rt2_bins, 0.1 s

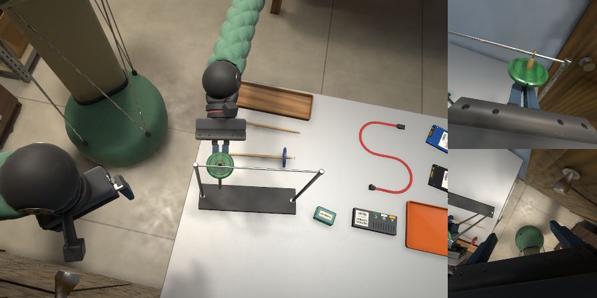R 779 -43 1150, 0 0 -100, 0 -100 0, 110. L 797 201 1037, 81 -48 -34, -50 -86 0, 7. Camera 985 96 1758, -30 18 -94, 49 87 1

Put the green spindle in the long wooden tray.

0 128 128 128 128 128 128 0 119 135 128 127 133 132 255
